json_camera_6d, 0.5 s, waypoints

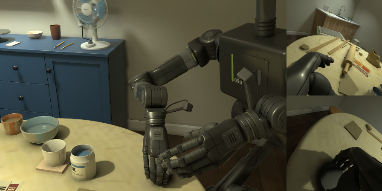R 54 225 887, 0 91 41, 5 41 -91, 66, tips 15 4 125, 21 85 126, 4 86 125, -12 82 122, -28 83 110. L 77 112 653, -75 29 60, 52 -30 80, 96, tips 15 12 123, 21 -106 124, 4 -106 125, -13 -107 122, -28 -104 102. Camera 586, 0 -91 -41
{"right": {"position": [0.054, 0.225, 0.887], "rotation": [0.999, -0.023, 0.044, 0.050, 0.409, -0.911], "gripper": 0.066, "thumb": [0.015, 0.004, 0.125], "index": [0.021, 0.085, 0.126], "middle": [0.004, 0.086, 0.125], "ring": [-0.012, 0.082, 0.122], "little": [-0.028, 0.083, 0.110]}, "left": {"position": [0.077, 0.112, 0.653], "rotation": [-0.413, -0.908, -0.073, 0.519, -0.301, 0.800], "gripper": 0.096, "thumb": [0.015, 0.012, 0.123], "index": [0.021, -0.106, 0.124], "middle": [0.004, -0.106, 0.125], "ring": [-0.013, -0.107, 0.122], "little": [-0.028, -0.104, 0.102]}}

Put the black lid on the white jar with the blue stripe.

{"right": {"position": [0.027, 0.150, 0.855], "rotation": [0.995, -0.048, 0.093, 0.105, 0.407, -0.907], "gripper": 0.051, "thumb": [0.018, 0.049, 0.117], "index": [0.020, 0.054, 0.120], "middle": [0.004, 0.073, 0.123], "ring": [-0.013, 0.076, 0.121], "little": [-0.027, 0.082, 0.109]}, "left": {"position": [0.064, 0.115, 0.666], "rotation": [-0.404, -0.911, -0.083, 0.511, -0.301, 0.805], "gripper": 0.096, "thumb": [0.015, 0.012, 0.123], "index": [0.021, -0.106, 0.124], "middle": [0.004, -0.106, 0.125], "ring": [-0.013, -0.107, 0.122], "little": [-0.028, -0.104, 0.102]}}
